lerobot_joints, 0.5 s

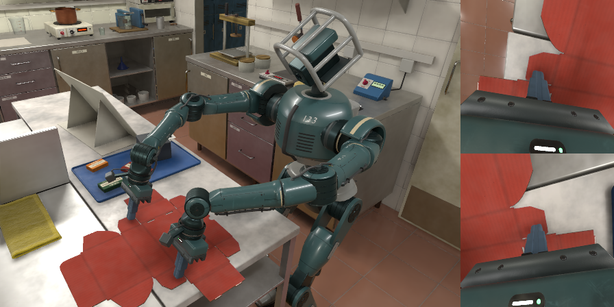R joints 95 14 -108 49 -85 67 -145, 675 -139 20, 30 1 -96, 2 -100 0, 0. L joints 94 16 -104 52 -89 68 -142, 670 145 19, 30 0 -96, 1 -100 0, 0. Torso joints 342. Base. Camera 978 722 751, -54 -68 -50, -79 61 3
{"right_j1.pos": 95.5, "right_j2.pos": 14.3, "right_j3.pos": -107.9, "right_j4.pos": 49.5, "right_j5.pos": -84.8, "right_j6.pos": 66.6, "right_j7.pos": -145.5, "right_grip.pos": 0, "left_j1.pos": 94.2, "left_j2.pos": 16.4, "left_j3.pos": -104.2, "left_j4.pos": 52.2, "left_j5.pos": -89.3, "left_j6.pos": 68.3, "left_j7.pos": -142.1, "left_grip.pos": 0, "t1.pos": 342.3, "forward.pos": 0.0, "left.pos": 0.0, "turn_left.pos": 0.0}

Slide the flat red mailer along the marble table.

{"right_j1.pos": 94.9, "right_j2.pos": 14.8, "right_j3.pos": -108.2, "right_j4.pos": 50.8, "right_j5.pos": -85.3, "right_j6.pos": 65.7, "right_j7.pos": -144.5, "right_grip.pos": 0, "left_j1.pos": 93.7, "left_j2.pos": 16.9, "left_j3.pos": -104.5, "left_j4.pos": 53.4, "left_j5.pos": -89.8, "left_j6.pos": 67.6, "left_j7.pos": -141.2, "left_grip.pos": 0, "t1.pos": 342.1, "forward.pos": -0.1, "left.pos": -0.1, "turn_left.pos": 0.0}
